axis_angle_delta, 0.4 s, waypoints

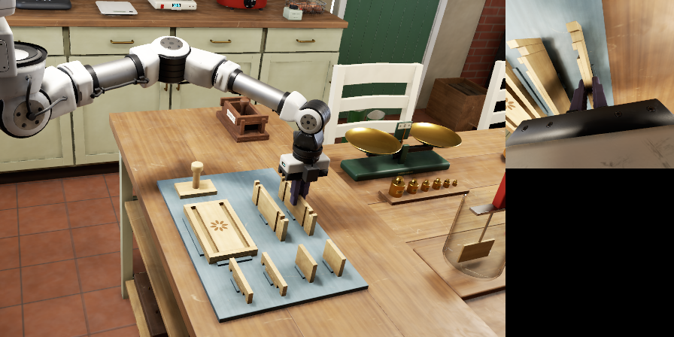R 829 -188 62, 1 0 -100, 99 -12 1, 11. Base. Camera 142 -1010 748, 48 72 -50, 86 -49 12

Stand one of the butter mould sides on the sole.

position: -1.9 0.1 5.9; rotation: -0.01 0.08 -1.00 13.1; gripper: 0.0
base: 0.0 0.0 0.0
